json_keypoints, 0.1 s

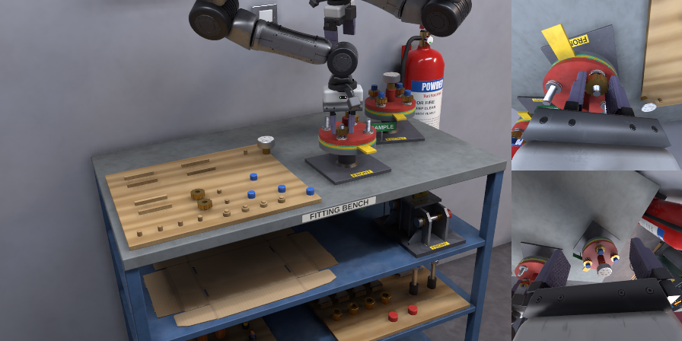R 416 -243 291, 10 -13 -99, 43 -89 16, 94. L 103 -36 136, -1 1 -100, 50 86 0, 32. Base. Camera -942 685 609, 83 -37 -42, -44 -90 -6
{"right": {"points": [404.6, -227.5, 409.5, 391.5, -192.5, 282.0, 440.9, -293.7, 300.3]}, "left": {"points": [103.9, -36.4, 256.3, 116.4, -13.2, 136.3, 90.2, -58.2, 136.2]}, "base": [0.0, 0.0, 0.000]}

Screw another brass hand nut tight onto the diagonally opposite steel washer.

{"right": {"points": [405.1, -227.1, 410.0, 392.2, -192.1, 282.5, 441.5, -293.2, 300.7]}, "left": {"points": [105.0, -36.1, 255.3, 121.8, -6.8, 135.3, 87.6, -64.5, 135.2]}, "base": [0.0, -0.1, 0.000]}
